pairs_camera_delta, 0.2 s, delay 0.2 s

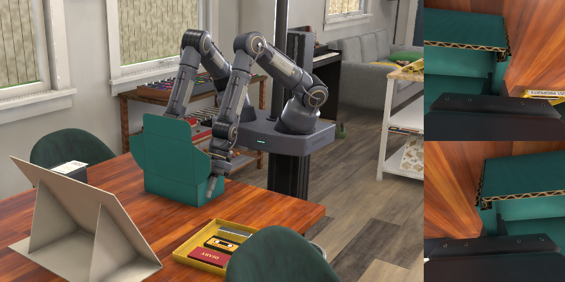R -207 143 1822, -28 96 -10, 81 18 -55, 9. L -20 178 1694, -28 95 -10, 82 18 -55, 9. Base. Camera 734, 0 -95 -31

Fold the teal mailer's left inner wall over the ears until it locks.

R: position x=+1 y=+8 z=+3 rotation rx=+0.0 ry=+0.0 rz=+0.2 grip=-2 | L: position x=+0 y=+22 z=+8 rotation rx=+0.0 ry=+0.0 rz=+0.1 grip=-9 | base forward=+0 left=+0 turn_left=+0.0
